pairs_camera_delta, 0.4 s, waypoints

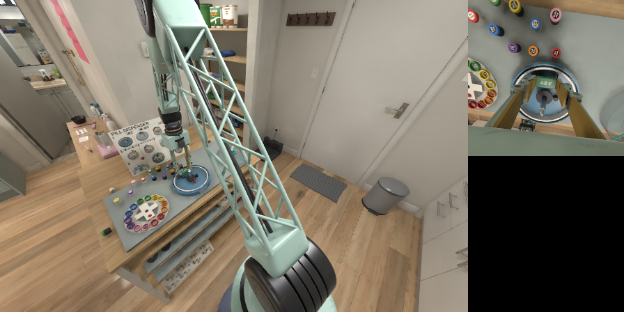R -305 75 954, 4 83 55, 69 -42 59, 57. Base. Camera 746, 0 -77 -64

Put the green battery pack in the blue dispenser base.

position x=-1 y=+5 z=+9 rotation rx=-4.7 ry=+0.9 rz=-1.2 grip=-5 | base forward=+0 left=+0 turn_left=+0.0
